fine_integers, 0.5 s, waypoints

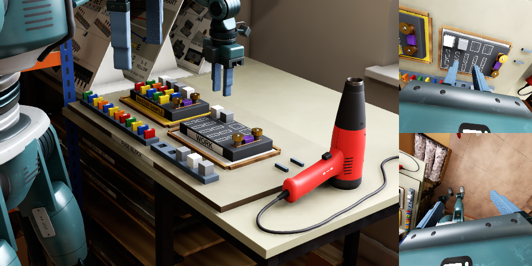R 404 -299 1249, 0 0 -100, 0 -100 0, 110. L 344 445 931, -1 0 -100, 77 -63 -1, 33. Base. Camera 701 -1093 1491, -24 89 -40, 96 26 1
40446,-29937,124902,31415,1,3,11000,34390,44501,93142,-28337,-13453,73,3287,0,0,0

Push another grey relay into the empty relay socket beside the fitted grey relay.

40441,-29927,124884,31417,1,2,11000,30639,30700,92878,-28332,-13463,154,3287,-20,-6,3
